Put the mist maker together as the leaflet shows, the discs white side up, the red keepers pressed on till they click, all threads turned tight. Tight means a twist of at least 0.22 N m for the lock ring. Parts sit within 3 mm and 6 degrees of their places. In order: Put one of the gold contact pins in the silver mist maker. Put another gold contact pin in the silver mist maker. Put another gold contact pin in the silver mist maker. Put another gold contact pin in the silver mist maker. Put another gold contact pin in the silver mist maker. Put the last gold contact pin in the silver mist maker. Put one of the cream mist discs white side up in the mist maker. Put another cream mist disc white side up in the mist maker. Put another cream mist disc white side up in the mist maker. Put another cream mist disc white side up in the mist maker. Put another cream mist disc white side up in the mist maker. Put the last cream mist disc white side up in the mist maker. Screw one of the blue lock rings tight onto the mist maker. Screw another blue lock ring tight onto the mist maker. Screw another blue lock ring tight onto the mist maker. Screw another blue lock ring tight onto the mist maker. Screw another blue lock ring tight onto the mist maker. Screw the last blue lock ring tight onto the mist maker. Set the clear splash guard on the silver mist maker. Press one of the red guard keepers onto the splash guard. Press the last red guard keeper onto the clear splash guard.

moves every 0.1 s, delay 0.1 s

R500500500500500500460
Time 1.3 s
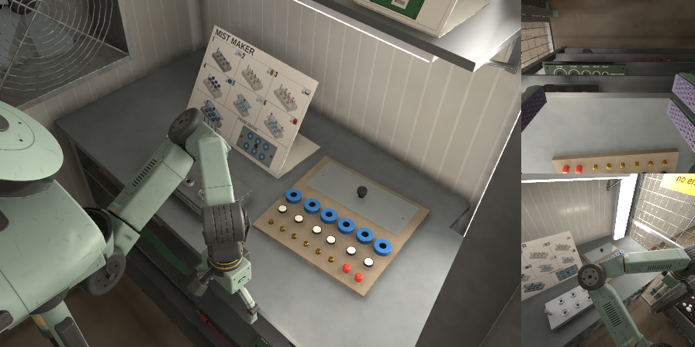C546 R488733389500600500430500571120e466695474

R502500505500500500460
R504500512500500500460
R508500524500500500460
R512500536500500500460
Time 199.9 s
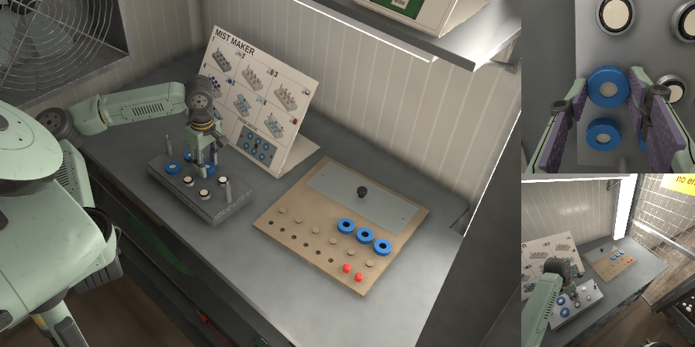C546 R466753508500600500429500430042e378709492

R501499499500525500500
R501499499500519500500
R500499499500515500500
R500499499500515500500
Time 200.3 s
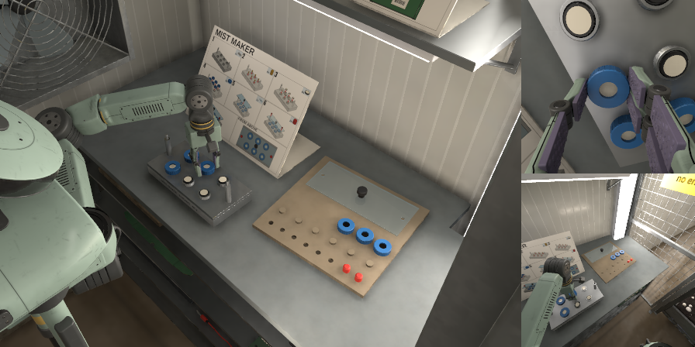C546 R466753508500600500407500463042e379709492

R500499499500515500504
R501499499500515500500e500493498
R500499499500514500500e498486495
R500499499500514500500
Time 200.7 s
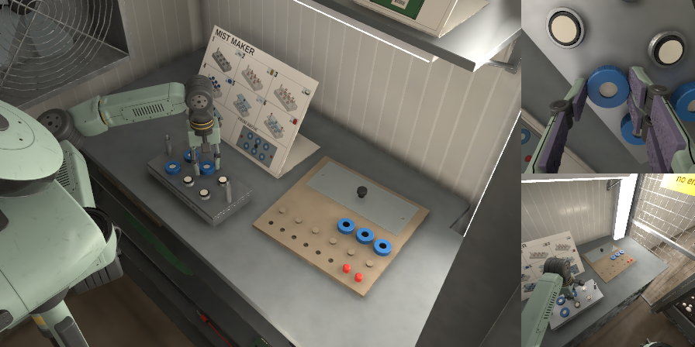C546 R466753508500600500401500484042e379710492

R500499499500514500500
R500499499500514500500
R500499499500515500500
R500499499500515500500
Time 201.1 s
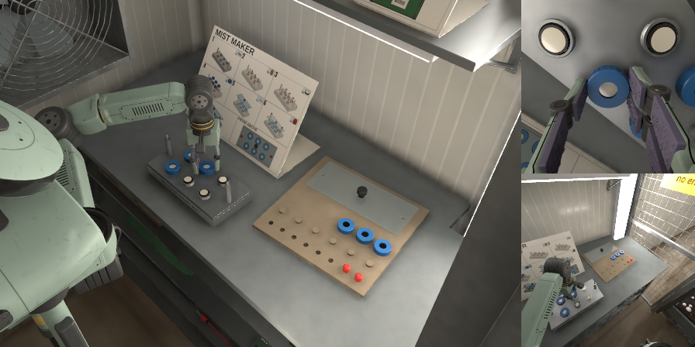C546 R466753508500600500400500504042e378708492

R500499499500515500500
R500499499500514500500
R500499499500515500500e500500500
R500499499500515500500e499494498
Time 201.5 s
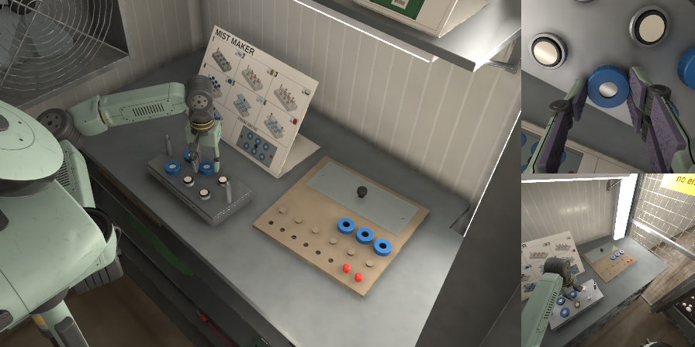C546 R466753508500600500403500525042e379710493

R500499500500515500500e499488496
R500499500500514500500
R500499500500514500500
R500499500500515500500
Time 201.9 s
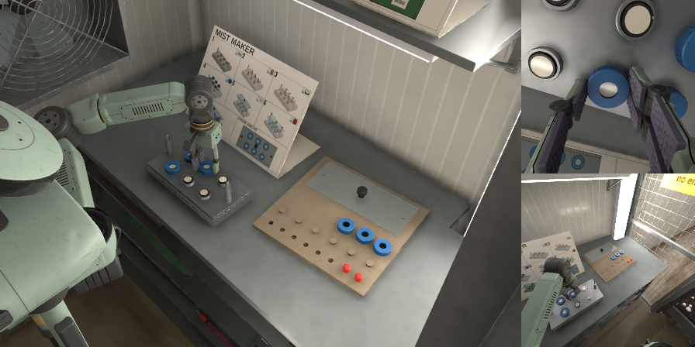C546 R466753508500600500411500545042e378708492

R500499499500514500500
R500499500500515500500
R500499500500515500500
R500499500500515500500
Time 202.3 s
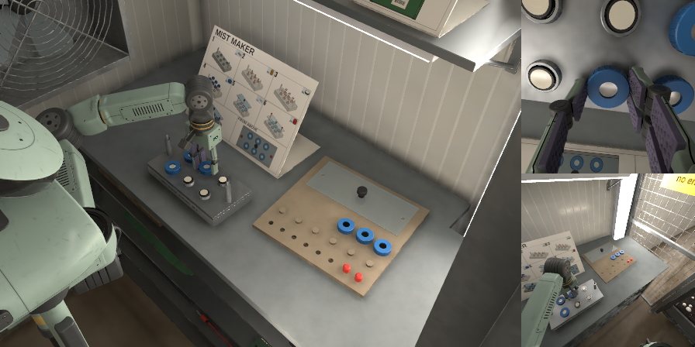C546 R466753508500600500421500562042e379710492

R500499500500512500500e501499500
R500500500500497500500e501499500
hold
hold
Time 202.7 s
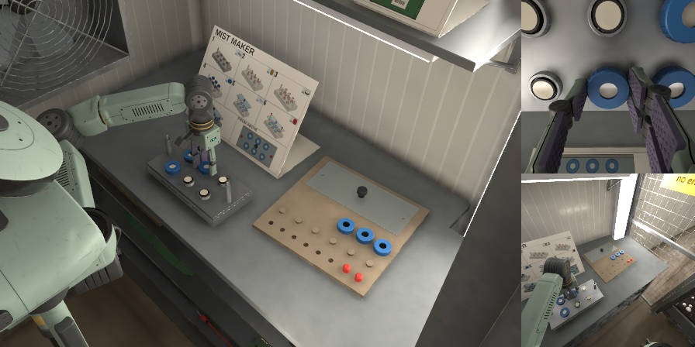C546 R466753508500600500429500571042e379710493

hold
hold
R501500501500498500510
hold
hold
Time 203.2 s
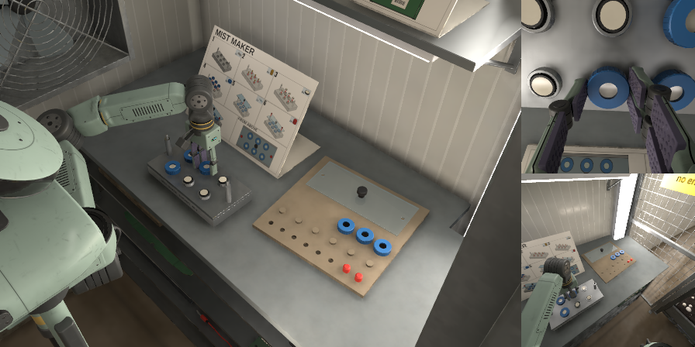C546 R466753508500600500426500568044e379711493

hold
R499498499
R499490499
R502480499
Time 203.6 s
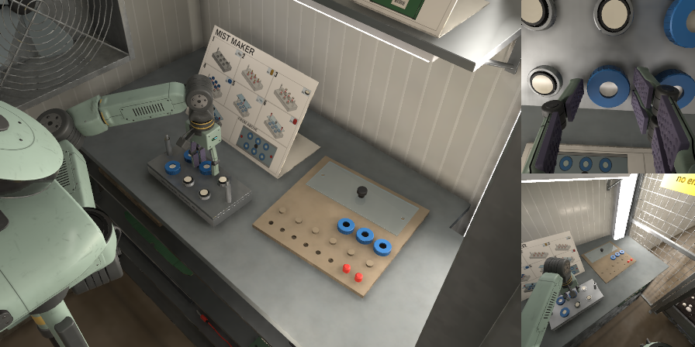C546 R466752508500600500426500567052e379710493

R510470496
R521468490500496500500
R537472481500485500500
R550480475500473500504
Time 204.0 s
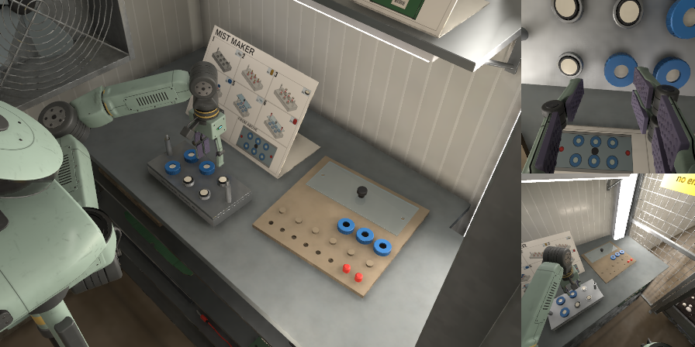C546 R471740505500600500423500564052e383705493

R558489471500463500500
R560495470500457500500
R561499470500454499500e557487498
R561500470501453499500e560501501
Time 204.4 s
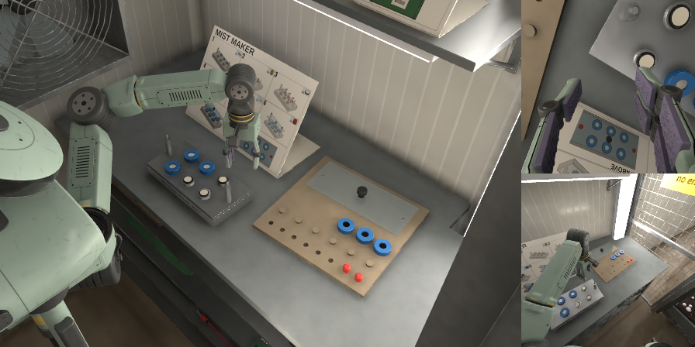C546 R495736494499600500401499516056e404694493

R561501470500453499500e562503497
R561501470500453499500e561500491
R561501470500453499500e562502486
R562502470501453499500e561501481
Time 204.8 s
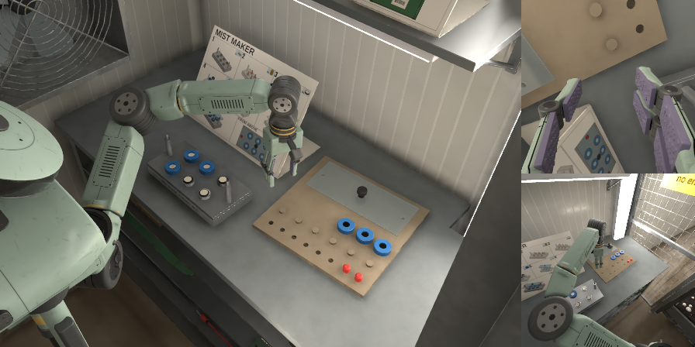C546 R520736481499600500412499452056e429693491

R562505470500453499500
R559508471500455499500
R557515472500458499500
R552523475501465499500
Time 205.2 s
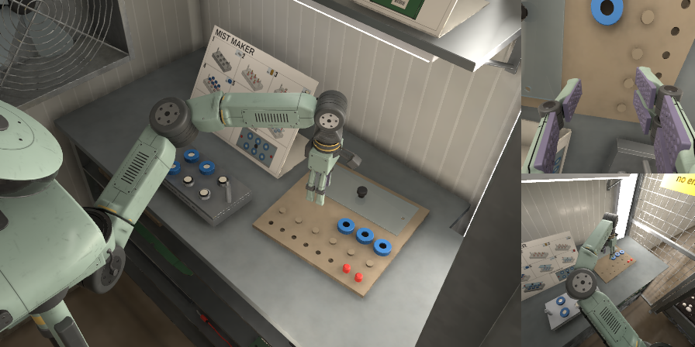C546 R544738469499600500459499409056e454693482

R539532482501477499500
R526535489501489499500
R512531496500496499500
R504523499
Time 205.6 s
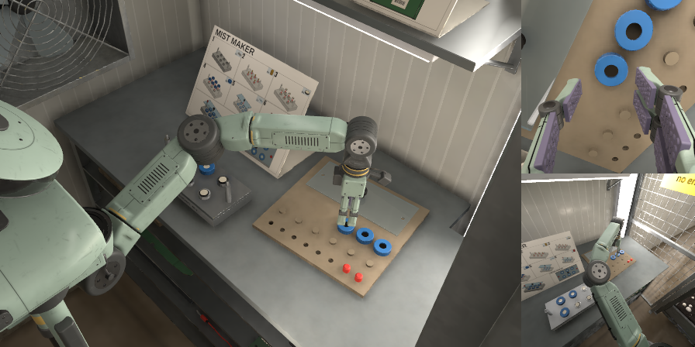C546 R559750462499600500486500401056e470699473

R500512501
hold
hold
R499504499
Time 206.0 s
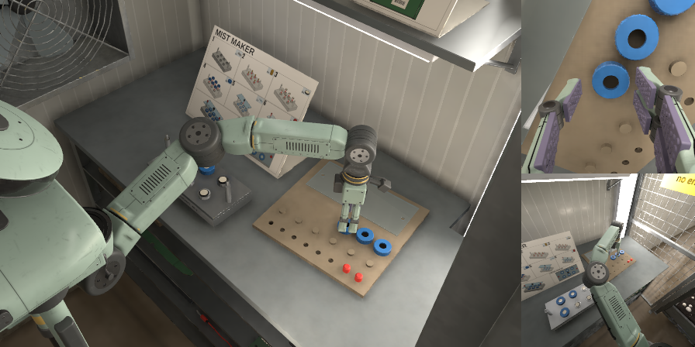C546 R559755462500600500487500401056e470701474

R499509498
R499512499
R499510499
R499508500
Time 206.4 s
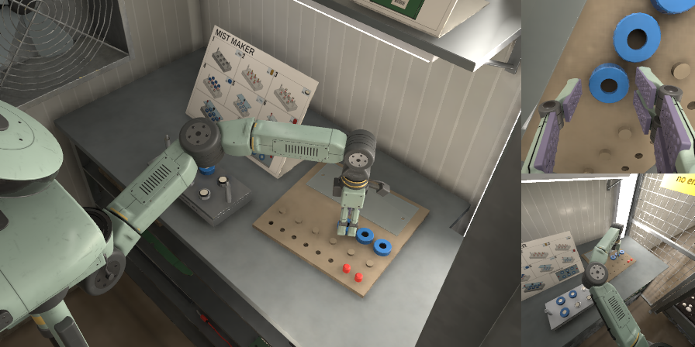C546 R559758462500600500487500401056e470702474

R500505500
R500503500
hold
R500501500500500500482
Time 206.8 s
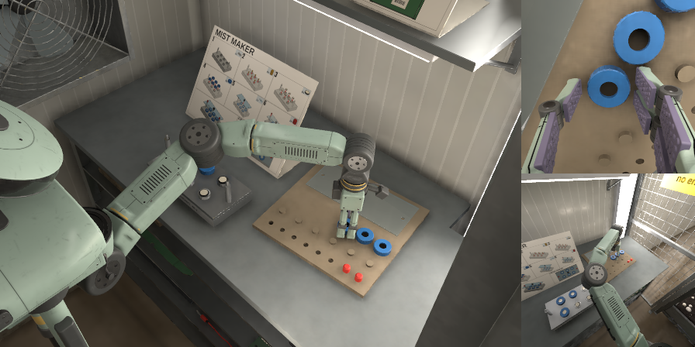C546 R559760462500600500487500401056e470703475

hold
hold
hold
hold
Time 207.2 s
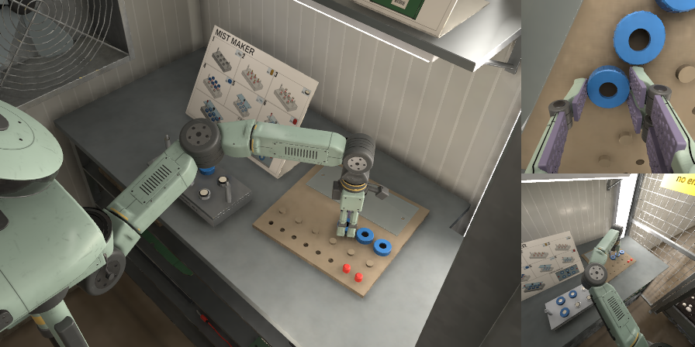C546 R559760462500600500487500401043e470704475

hold
R500499500500500500494
hold
hold
